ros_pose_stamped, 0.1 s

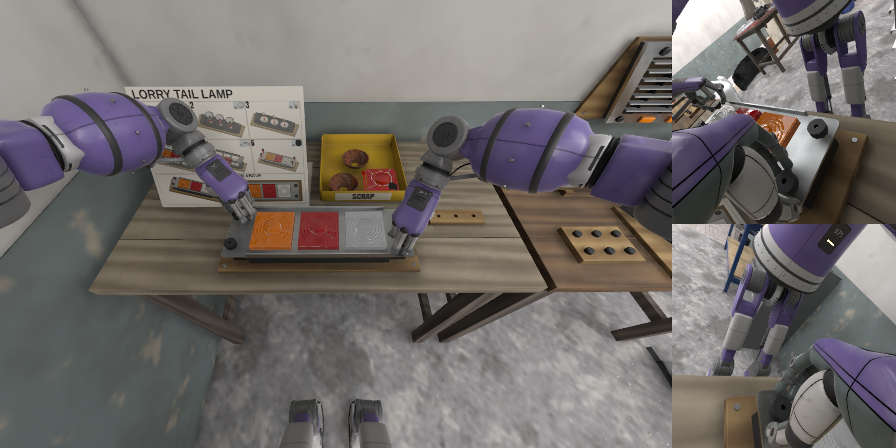R 389 -158 60, 0 1 -100, -82 58 1, 33, tips 15 23 124, 24 71 126, 6 71 125, -10 40 65. L 468 237 59, 0 0 -100, 55 83 0, 33, tips 15 -23 124, 23 -71 125, 6 -70 125, -10 -41 65. Base. Head 0 54. Camera 110 0 515, 58 0 -81, 0 -100 0
right_pose: {position: {x: 0.3888, y: -0.1575, z: 0.0603}, orientation: {x: -0.460, y: 0.888, z: 0.005, w: 0.002}}
right_gripper: {position: 0.0332}
right_thumb: {thumb_x: 0.0151, thumb_y: 0.0227, thumb_z: 0.1240}
right_index: {index_x: 0.0239, index_y: 0.0708, index_z: 0.1256}
right_middle: {middle_x: 0.0060, middle_y: 0.0711, middle_z: 0.1251}
right_ring: {ring_x: -0.0098, ring_y: 0.0401, ring_z: 0.0654}
left_pose: {position: {x: 0.4685, y: 0.2375, z: 0.0586}, orientation: {x: -0.288, y: -0.958, z: -0.002, w: 0.001}}
left_gripper: {position: 0.0328}
left_thumb: {thumb_x: 0.0145, thumb_y: -0.0228, thumb_z: 0.1243}
left_index: {index_x: 0.0232, index_y: -0.0706, index_z: 0.1253}
left_middle: {middle_x: 0.0058, middle_y: -0.0705, middle_z: 0.1249}
left_ring: {ring_x: -0.0099, ring_y: -0.0408, ring_z: 0.0654}
base: {forward: 0.0000, left: 0.0000, turn_left: 0.000}
head: {pan: -0.001, tilt: 0.948}

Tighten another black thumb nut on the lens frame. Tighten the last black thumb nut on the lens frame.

right_pose: {position: {x: 0.3891, y: -0.1578, z: 0.0602}, orientation: {x: -0.670, y: 0.742, z: -0.002, w: 0.002}}
right_gripper: {position: 0.0331}
right_thumb: {thumb_x: 0.0152, thumb_y: 0.0235, thumb_z: 0.1240}
right_index: {index_x: 0.0230, index_y: 0.0710, index_z: 0.1256}
right_middle: {middle_x: 0.0060, middle_y: 0.0710, middle_z: 0.1251}
right_ring: {ring_x: -0.0098, ring_y: 0.0403, ring_z: 0.0650}
left_pose: {position: {x: 0.4682, y: 0.2373, z: 0.0597}, orientation: {x: -0.047, y: -0.999, z: 0.002, w: 0.001}}
left_thumb: {thumb_x: 0.0147, thumb_y: -0.0222, thumb_z: 0.1243}
left_index: {index_x: 0.0232, index_y: -0.0700, index_z: 0.1252}
left_ring: {ring_x: -0.0099, ring_y: -0.0404, ring_z: 0.0657}
base: {forward: 0.0001, left: -0.0002, turn_left: 0.000}
head: {pan: -0.001, tilt: 0.946}
